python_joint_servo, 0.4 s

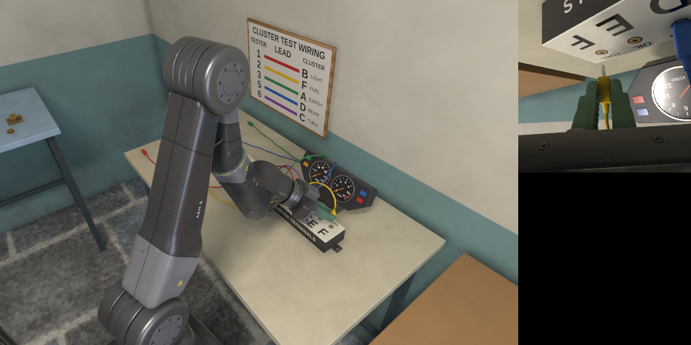R joints -5 37 118 -110 40 150, 567 -66 92, 57 -55 -61, 70 72 0, 11. Torso joints 419. Base. Camera -34 -382 761, 57 54 -62, 68 -74 -2
arm.servo_j([-0.093, 0.654, 2.056, -1.915, 0.696, 2.624])
arm.gripper.move(0.011)
torso.move(0.419)
base.move(0.000, 0.000, 0.000)

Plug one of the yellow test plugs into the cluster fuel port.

arm.servo_j([-0.089, 0.679, 2.057, -1.938, 0.696, 2.652])
arm.gripper.move(0.000)
